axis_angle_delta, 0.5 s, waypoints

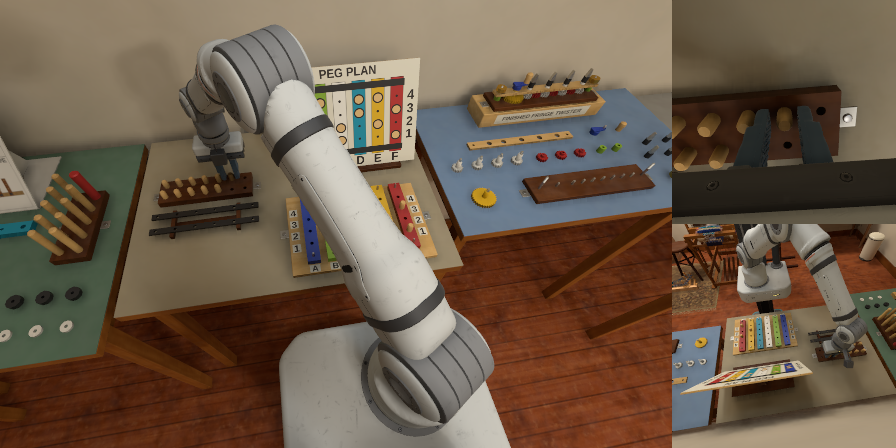R 623 319 26, 0 0 -100, -1 -100 0, 24. Base. Camera -6 138 675, 55 -9 -83, -16 -99 0

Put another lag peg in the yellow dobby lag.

position: 0.0 0.0 0.2; rotation: 0.21 -0.98 -0.02 0.1; gripper: 0.0
base: 0.0 0.0 0.0
